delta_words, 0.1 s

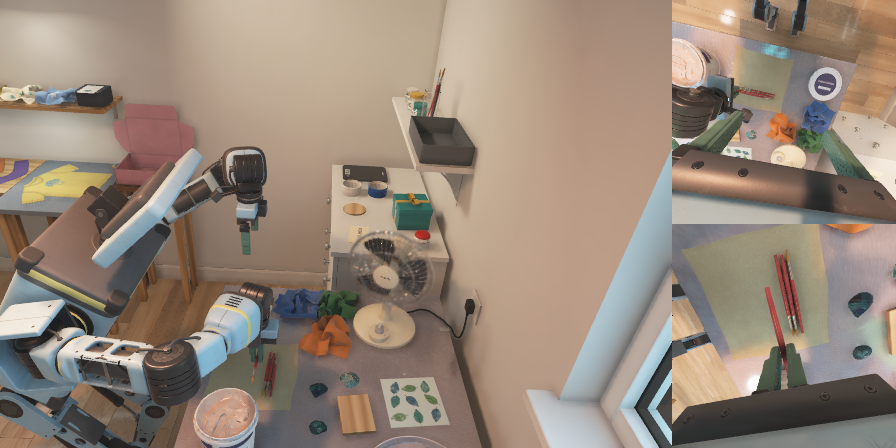R -156 998 929, 0 100 0, 100 0 -3, 9. L -190 722 1099, 0 100 0, 3 0 100, 110. Base. Camera 1129, 3 52 86, 100 -6 0

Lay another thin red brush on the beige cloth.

R right 3 down 28 away 29 tipaway 0 close 2 L right 0 B500500500
